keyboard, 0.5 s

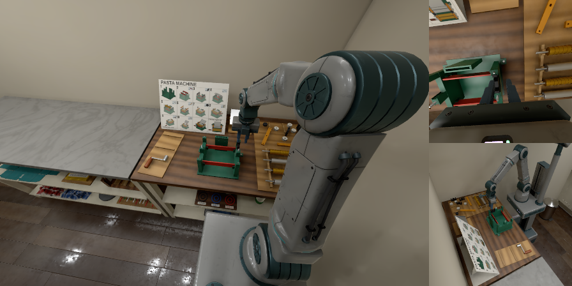R 133 506 462, 0 100 -1, 99 0 -16, 25. Base. Camera 657, 0 75 66, 100 0 0

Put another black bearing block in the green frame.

> d94 r18 w52 e7 z3
